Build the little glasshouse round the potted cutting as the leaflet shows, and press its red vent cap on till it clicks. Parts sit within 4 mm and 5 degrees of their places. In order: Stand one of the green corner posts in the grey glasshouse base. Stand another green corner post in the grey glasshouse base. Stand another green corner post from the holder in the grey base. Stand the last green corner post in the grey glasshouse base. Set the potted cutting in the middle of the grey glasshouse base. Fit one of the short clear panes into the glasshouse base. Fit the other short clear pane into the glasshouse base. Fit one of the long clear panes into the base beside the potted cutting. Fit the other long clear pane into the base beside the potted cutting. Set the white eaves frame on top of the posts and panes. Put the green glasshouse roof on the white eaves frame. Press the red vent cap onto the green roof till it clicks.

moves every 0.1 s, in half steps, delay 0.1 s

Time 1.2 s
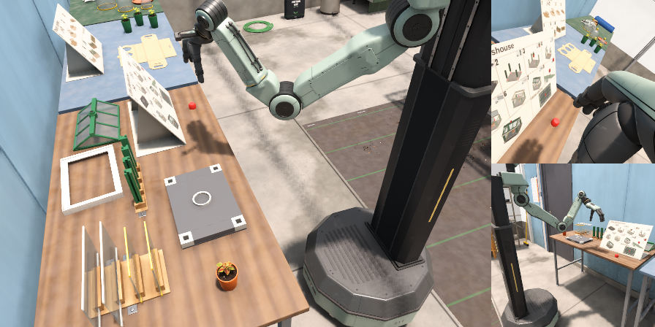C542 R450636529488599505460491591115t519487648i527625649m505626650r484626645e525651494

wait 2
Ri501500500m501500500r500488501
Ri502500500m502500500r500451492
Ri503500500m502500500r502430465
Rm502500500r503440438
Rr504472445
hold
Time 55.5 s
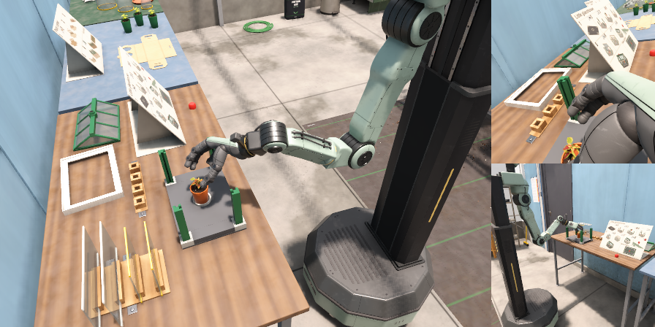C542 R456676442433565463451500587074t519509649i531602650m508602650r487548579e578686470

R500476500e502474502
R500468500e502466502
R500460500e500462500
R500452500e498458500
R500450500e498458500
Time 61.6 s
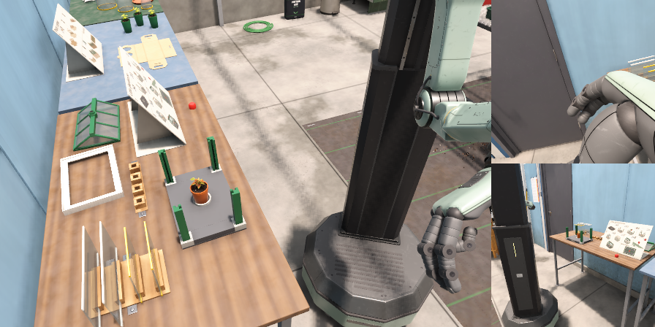C542 R583618317501565424400500499074t519509649i531602650m508602650r487548579e616627438

B501500550
B501500546
R498500499 B501500541
B501500537
B500500532
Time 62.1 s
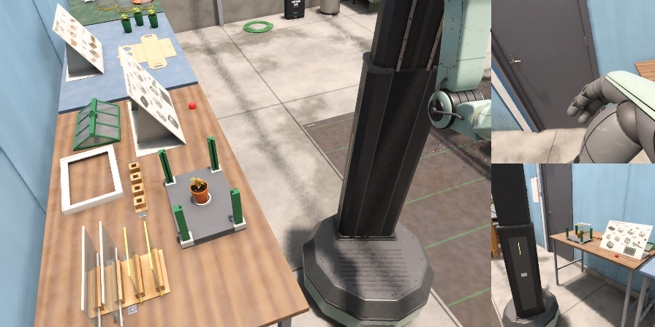C542 R615618312515565425402500480074t519509649i531602650m508602650r487548579e625627438

B500500528
B500500523
B501500517
R496500500 B501500512
B500500507
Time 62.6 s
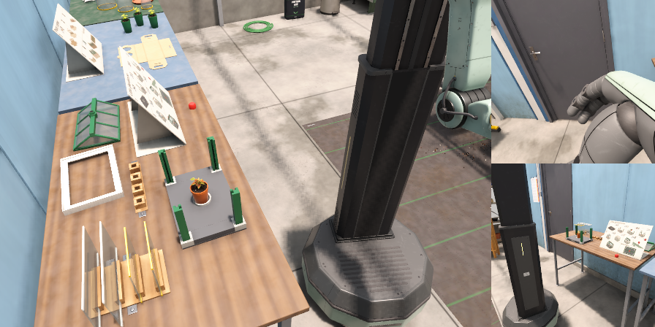C542 R633618313523564427405500470074t519509649i531602650m508602650r487548579e630627438

B500500501
R500500500 B502500495
R500500500 B505500488
B508500480
B511500473
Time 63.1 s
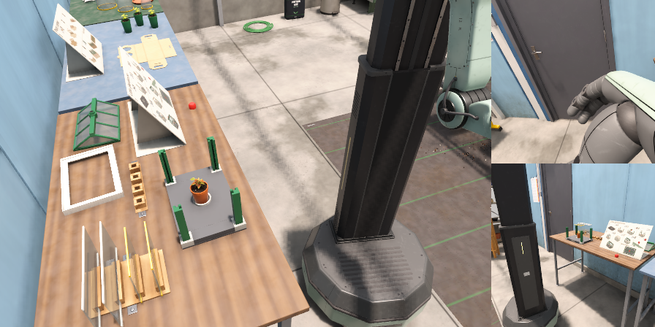C542 R632618312522564427404500471074t519509649i531602650m508602650r487548579e630627437

B514500467
R498500498 B516500462
R498500500 B519500456
R498500500 B521499451
B523499446
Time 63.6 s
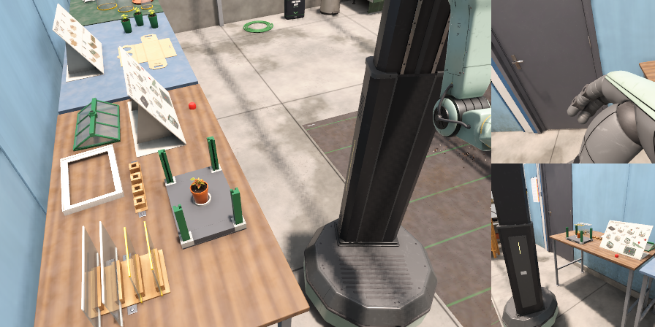C542 R609618304512564425401500483074t519509649i531602650m508602650r487548579e623627429

B524499443
B526499440
R498500501 B527499436
B528498434
R498500501 B528498432
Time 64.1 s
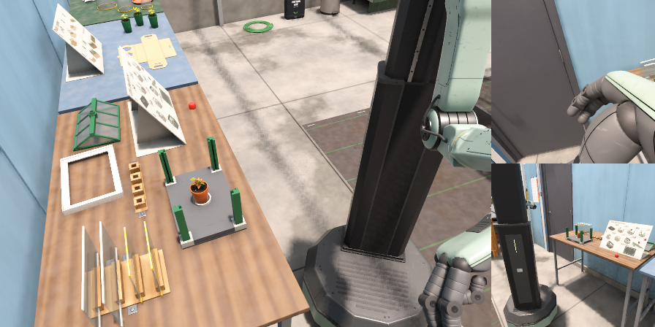C542 R568618297495564424400500506074t519509649i531602650m508602650r487548579e610627416

B529498433
B529498434
B528498435
B527498437
B527498439
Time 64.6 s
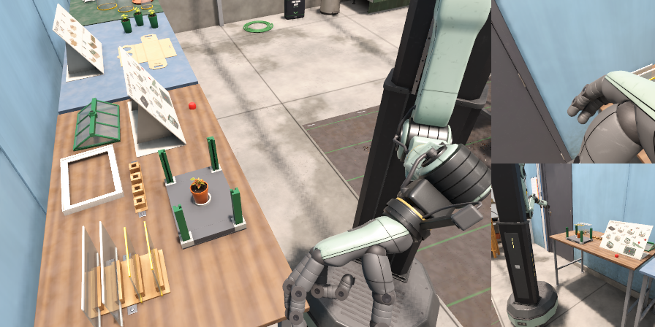C542 R515618303474565428406500534074t519509649i531602650m508602650r487548579e588627404

B525498442
B523499446
B522499450
B520499454
B517499459
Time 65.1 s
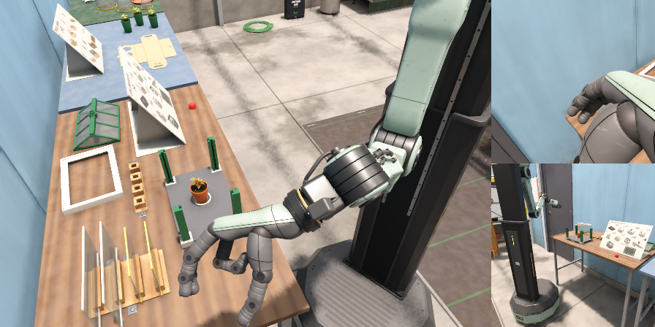C542 R481618315460565435414500552074t519509649i531602650m508602650r487548579e574627400

B515499466
R503498499 B512499472
B509499478
B506499485
R503500499 B504499492
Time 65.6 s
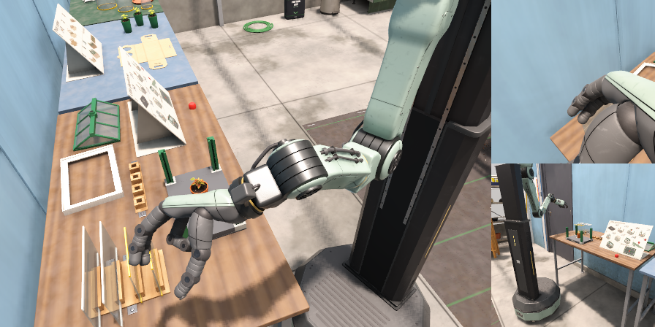C542 R461618326453565440422500562074t519509649i531602650m508602650r487548579e564627399

R503500499
hold
hold
hold
hold
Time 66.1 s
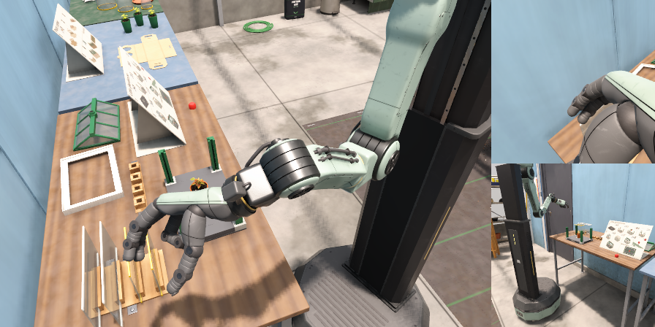C542 R459618327452564441422500563074t519509649i531602650m508602650r487548579e563627399

R494508508503494499500t500501500i500499500m500498500 B500500500
R487516520505486498500t500505500i500495500m500495500
R479528539508480498500t500508500i500492500m500492500
R472540553511476497500t500511500i500490500m500490500
R466552563513472498500t500511500i500489500m500489500
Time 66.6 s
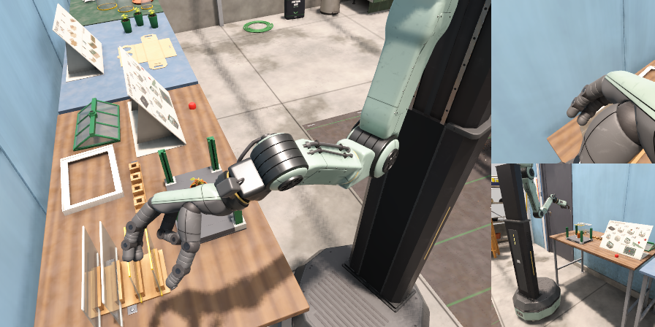C542 R457622332458568439417498555066t519513649i531598650m508598650r487548579e563628403

R463558569513468498500t500510500i500489500m500489500
R461562572514468499500t500510500i500489500m500489500
R460560571514470499500t500510500i500489500m500489500
R460558570514470499500t500510500i500494500m500494500
R460556570516470500500t500505500i500494500m500494500
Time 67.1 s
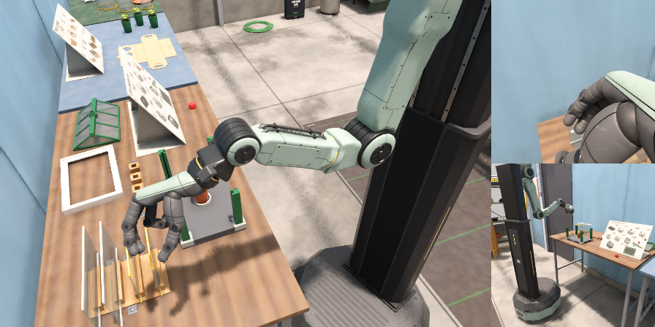C542 R447638350478576439404495528033t519529649i531581650m508580650r487548579e563629412

R462556571517470498500t500504500
R462556571517468498500t500501499i499498499m500498499
R460554571516468500500t500507498i499496499m500497498r500500499
R460554571516470500500t500501500i500499500m500500499r500500501
R464550567516472500500t500504500i500498500m500498500r500500499
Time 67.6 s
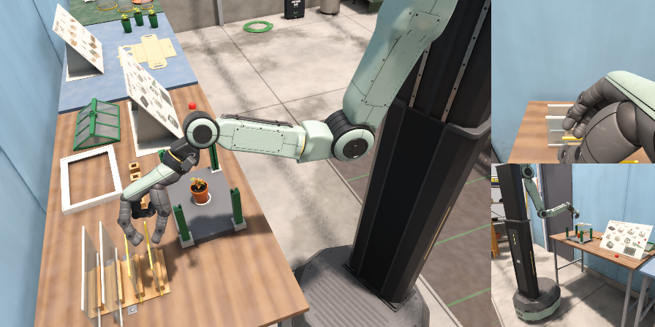C542 R436656372499586448400495494017t520538648i530573649m508574649r487548579e549626417

R468546560513474500500t501506498i500497499m500497499r500500497
R475538546511478501500t500500501i500501500m500501500r500501500
R482532534510482503500t500497501m500502501r500500502
R488526518508486502500r500500502
R494520506506490501500
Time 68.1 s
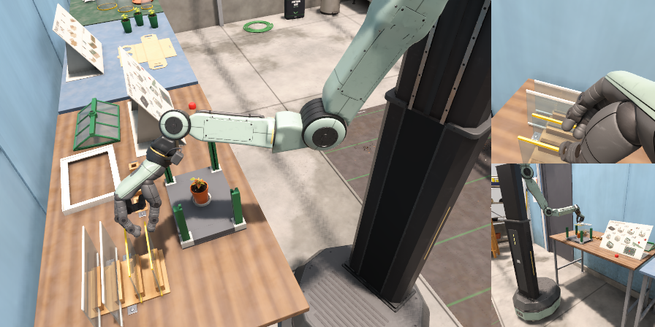C542 R429667386508591458404496472017t520538649i531574650m508574650r487548580e537621421

R500510500
R500502500
hold
hold
R500514491
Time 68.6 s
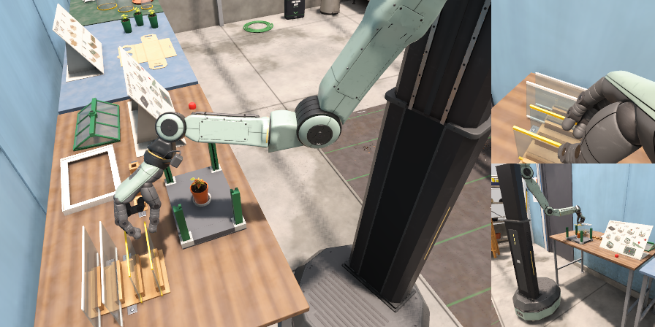C542 R429669387510591460405496469018t520537649i531574650m508575650r487548580e536621421

R502530483499498502500
R503538481
R504536484
R504530488
R503522490
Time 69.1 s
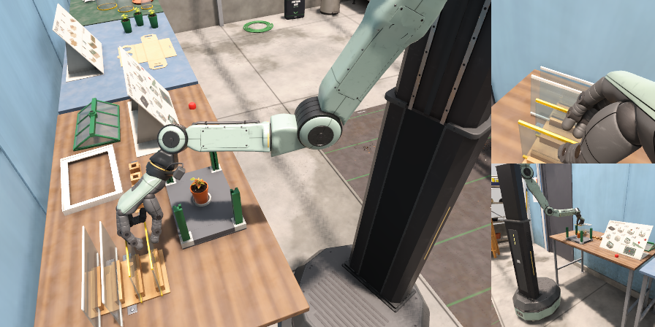C542 R429677383509591460405496468018t520537649i531574650m508575650r487548580e537621420

hold
R501502498
hold
hold
hold
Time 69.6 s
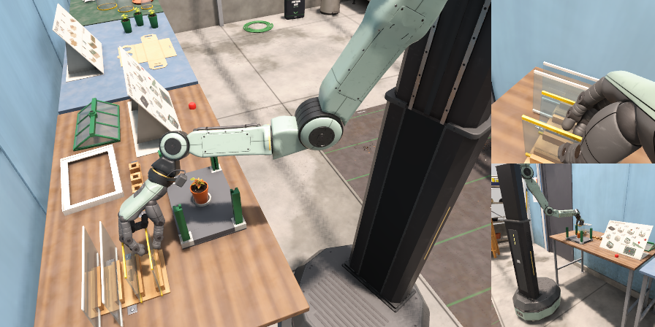C542 R430680382509591460405496468018t520537649i531574650m508574650r487548580e537621419

hold
hold
Rt500505500i500497500m500496500
Rt500506500i500496500m500495500
Rt500506500i500496500m500495500
Rt500505500i500496500m500494500
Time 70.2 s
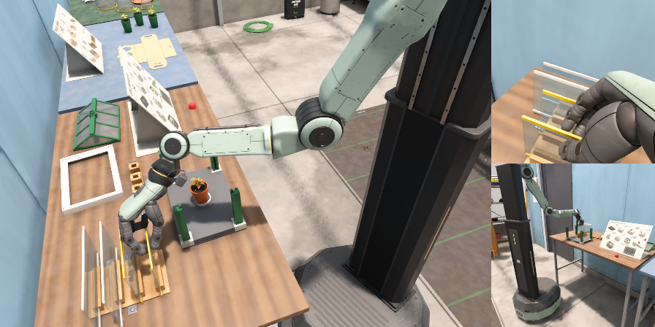C542 R430680382509591460405495468010t520542649i531571650m508571650r487548580e537621419

Rt500505500i500496500m500495500
Rt500505500i500495500m500494500
Rt500501500i500495500m500499500
Ri500495500
Rt500507498i499499499m500496498
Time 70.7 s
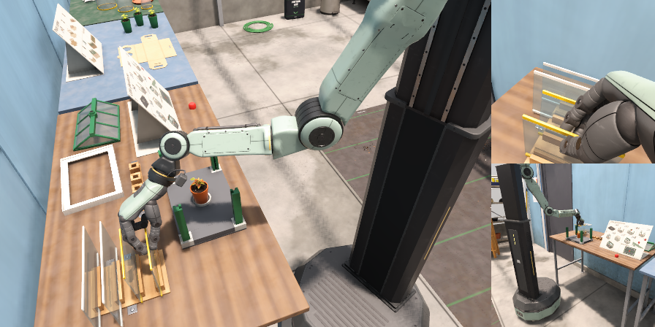C542 R430680382509591460405495468002t520545650i531566650m508566651r487548580e537621419

Rt501516495i499496498m499492497r500500497
Rt502523491i498493496m499490495r500500496
Ri498491496m499489494
R500494500t502521492r500500497
R500480500r500500497
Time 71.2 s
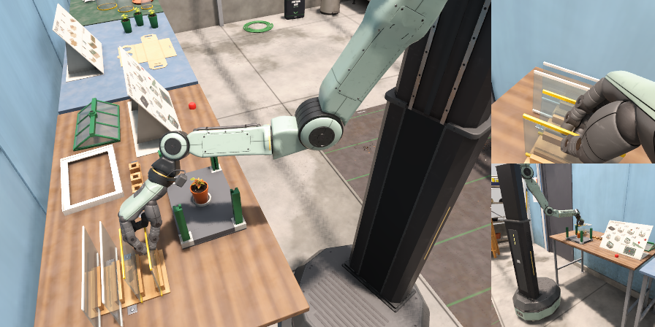C542 R430680382509591460405495468000t520548649i530565649m509565650r487548576e537621419

R500466500r500500497
R500454500r500501497
R500448500r500501497
R500448500
R500456500r500501497
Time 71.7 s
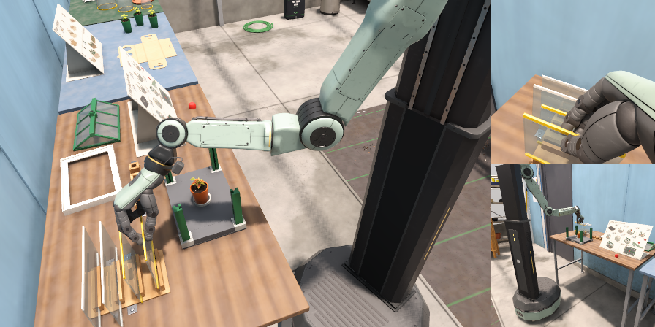C542 R429669382509591460405495468000t520547649i530565649m509565650r487549571e537621419

R500466500
R500478500
R500490500r500502498
hold
hold
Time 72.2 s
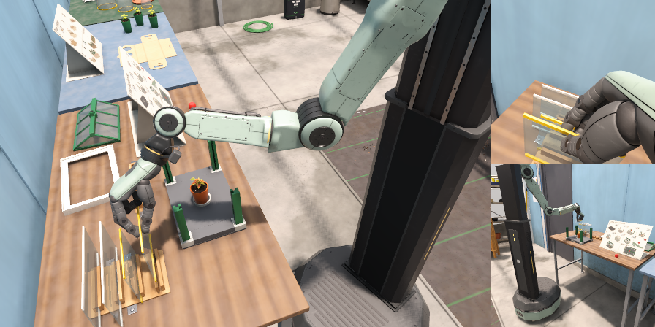C542 R430662382509591460405495468000t520547649i530565649m509565650r487551568e537621419

R501484507500508500500
R503468515500516500500
R508460532500522500500
R512460550498528499500
R513460564498532499500
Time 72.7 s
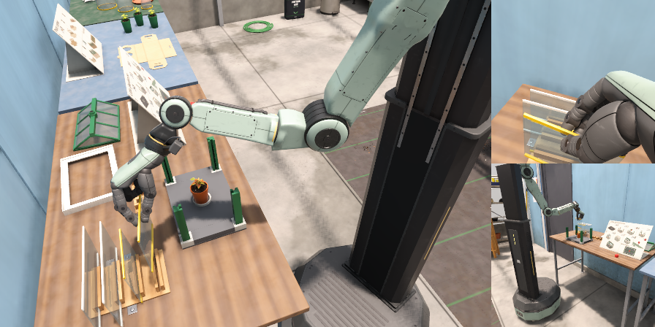C542 R431654389502591459401495484000t520548649i530566649m509565650r487552567e542624420

R514464571498534499500
R514468576500536500500
R516470576500536500500
R518472577498536499500
R517474579498536499500
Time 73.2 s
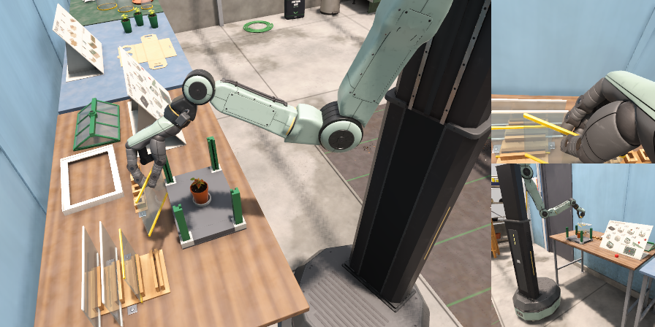C542 R434646407489590459401495515000t520548649i530566649m509565650r487552567e550626423

R516476581500536500500
R517478582500536500500
R518480580500534500500
R517478579500536500500
R517480579500536500500
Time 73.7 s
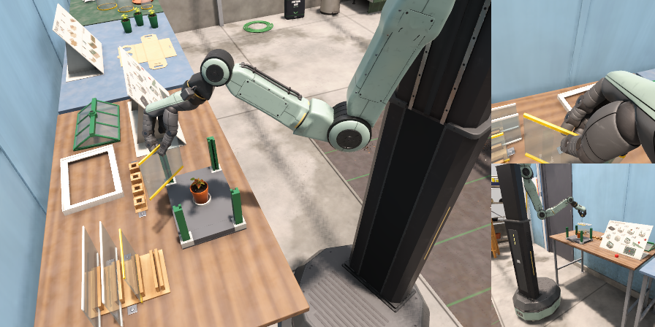C542 R438639430475590463412495548000t520548649i530566649m509565650r487552567e557628425

R519484578500536500500
R518486580500536500500
R518484577500536500500
R516488576500536500500
R515492574502536501500
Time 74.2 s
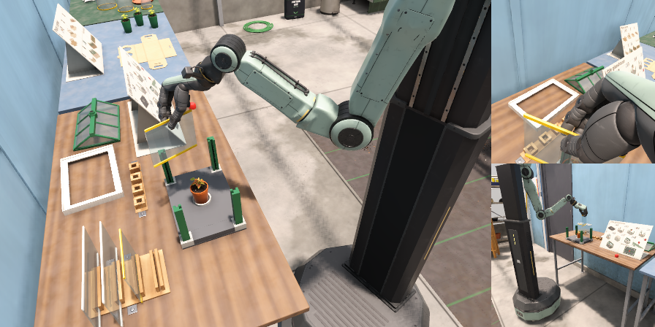C542 R443635452463589473434496575000t520548649i530566649m509565650r487552567e559629426

R516496568502534501500
R515502558500530500500
R510510544500526500500
R507514533502522501500
R504518518502516501500
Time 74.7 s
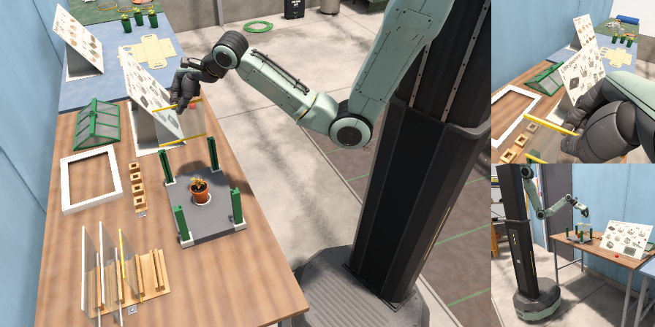C542 R446635469456589484458496591000t520548649i530566649m509565650r487552567e559629428

R502520508501512498500
R501512503
R500502500500502500500
R500500500
hold
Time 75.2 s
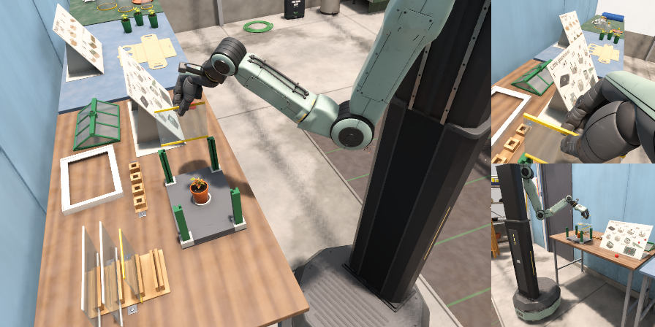C542 R446639471456589488465495594000t520548649i530566649m509565650r487552567e560629427

hold
R500506500502500501500
R500514500
R500514500
R500512500
R500508500
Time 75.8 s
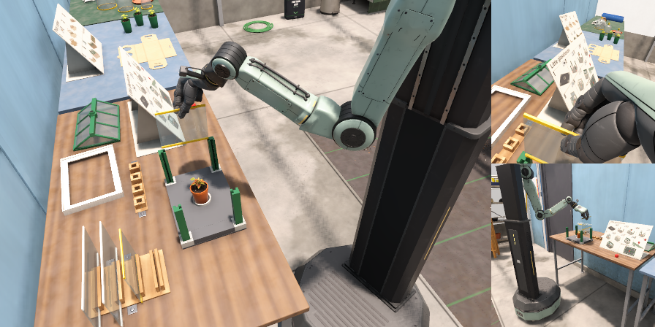C542 R446641471455589488465495594000t520548649i530566649m509565650r487552567e561629427

R502508501
R506506501
R508504502
R504504502501500498500
R498506499502500496500
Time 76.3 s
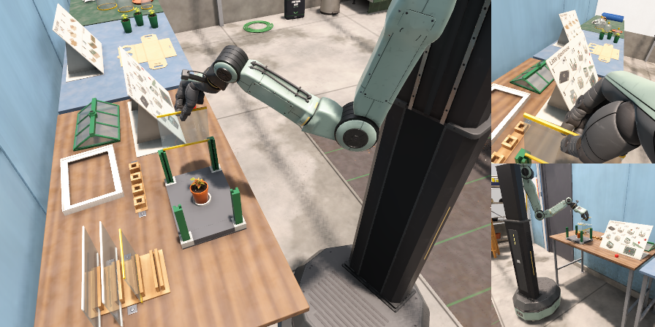C542 R447643471455589488465495594000t520548649i530566649m509565650r487552567e562629426

R493508496503500495500
R493510496501500494500
R490508497501500494500
R490508497503500495500
R495504497
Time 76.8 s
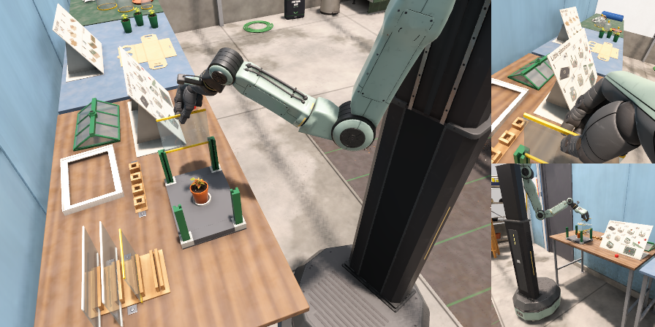C542 R446646471460591490465495594000t520548649i530566649m509565650r487552567e560629427

R498500499
hold
hold
R500514500
R501530498498500499500
R501542498
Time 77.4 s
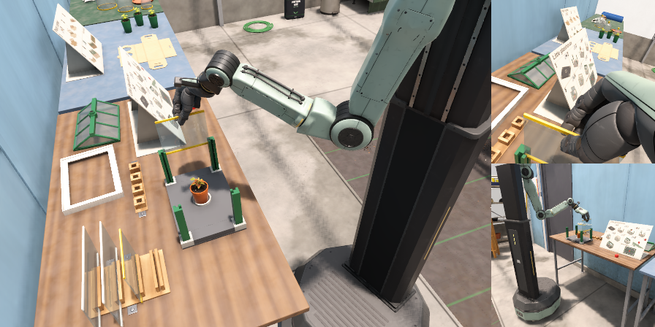C542 R445649470461592491465495593000t520548649i530566649m509565650r487552567e560629426

R500548500
R500552500501502498500
R501552498
R501552498
R502550501
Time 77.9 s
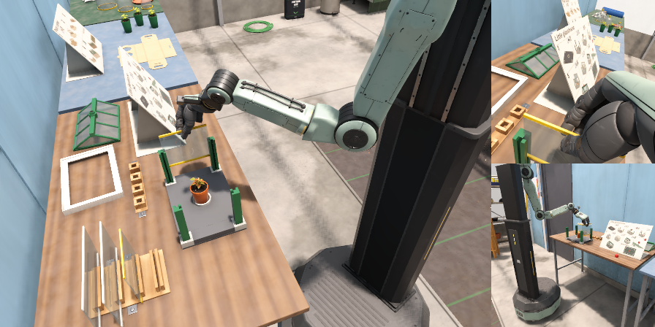C542 R445661470462592490465495594000t520548649i530566649m509565650r487552567e562629426

R502546501
R500542500
R500534500
R501524498
R503512499
